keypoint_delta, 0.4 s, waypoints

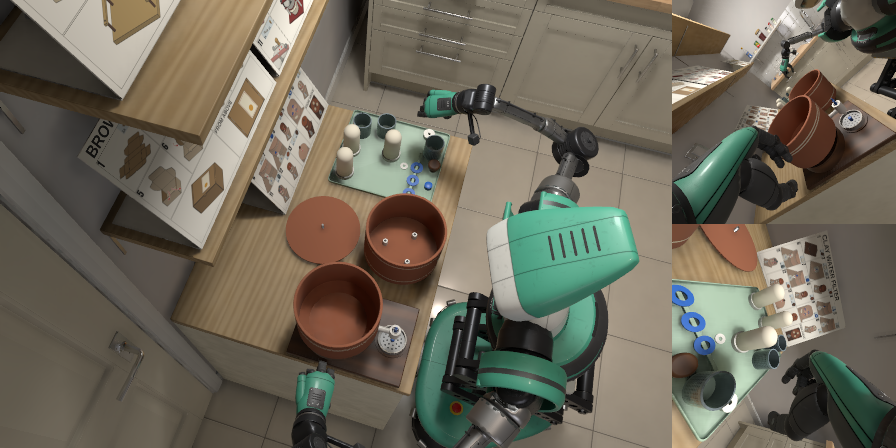R 277 1401 1031, 1 87 49, -100 0 2, 28, tips 15 17 124, 15 77 126, 6 44 74, -10 40 66, -21 39 59. L -40 1309 238, -11 95 29, -24 26 -94, 24, tips 15 -27 124, 24 -66 126, 7 -66 125, -10 -41 66, -22 -39 60. Base. Camera 1556, 0 90 43, 100 0 0

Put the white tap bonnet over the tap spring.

R508602519507499501498500503t500499500i500500500m500500500r500500500l500500500 L500501500499501495501499504t500500500i500500500m500499500r500500499l500500500 B500500500
